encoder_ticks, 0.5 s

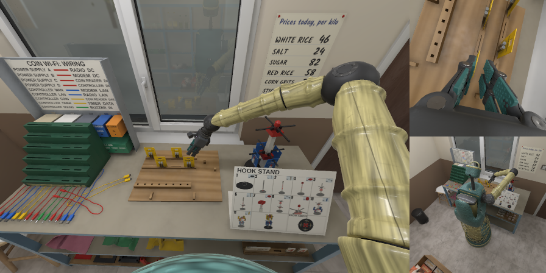R joints 112 20 48 99 -50 -30 -42, 752 84 159, 3 48 -88, 100 0 4, 18. Torso joints 658. Base. Camera 136 1 772, 77 1 -63, 1 -100 0
3322,2277,2598,3169,1476,1705,1574,18,658,0,0,2048

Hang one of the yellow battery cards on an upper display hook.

3315,2277,2598,3169,1462,1708,1582,18,658,0,0,2048
